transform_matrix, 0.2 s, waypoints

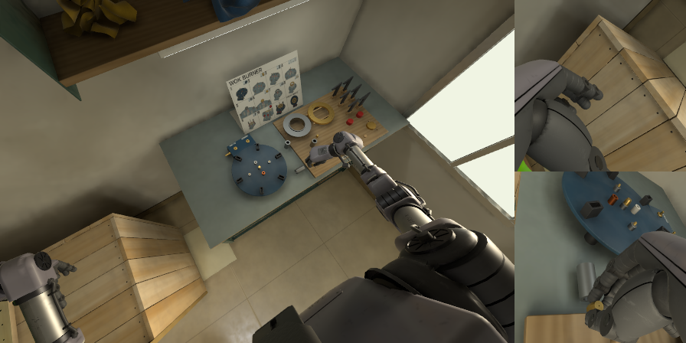R 379 -472 63, 1 -1 -100, 54 84 0, 4, tips 15 39 124, 22 60 125, 5 56 125, -12 43 56, -28 40 50. L 410 524 292, -54 21 -81, -84 -13 52, 96, tips 15 12 123, 26 -105 124, 5 -106 125, -16 -106 122, -40 -102 103. Base. Camera 207 -29 943, 31 -19 -93, -53 -85 0
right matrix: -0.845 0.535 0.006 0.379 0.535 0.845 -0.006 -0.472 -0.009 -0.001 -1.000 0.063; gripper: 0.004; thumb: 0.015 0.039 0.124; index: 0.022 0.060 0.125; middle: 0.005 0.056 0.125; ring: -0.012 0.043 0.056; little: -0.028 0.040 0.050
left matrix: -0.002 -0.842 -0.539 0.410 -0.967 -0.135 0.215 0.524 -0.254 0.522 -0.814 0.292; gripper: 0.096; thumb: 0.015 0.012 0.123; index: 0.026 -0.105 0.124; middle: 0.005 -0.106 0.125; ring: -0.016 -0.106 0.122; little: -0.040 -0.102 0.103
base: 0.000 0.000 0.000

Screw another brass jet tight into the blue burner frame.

right matrix: -1.000 -0.022 -0.001 0.391 -0.022 1.000 0.002 -0.436 0.001 0.002 -1.000 0.077; gripper: 0.000; thumb: 0.016 0.051 0.120; index: 0.021 0.053 0.122; middle: 0.005 0.051 0.123; little: -0.027 0.039 0.051
left matrix: -0.001 -0.843 -0.538 0.411 -0.968 -0.134 0.212 0.524 -0.251 0.521 -0.816 0.292
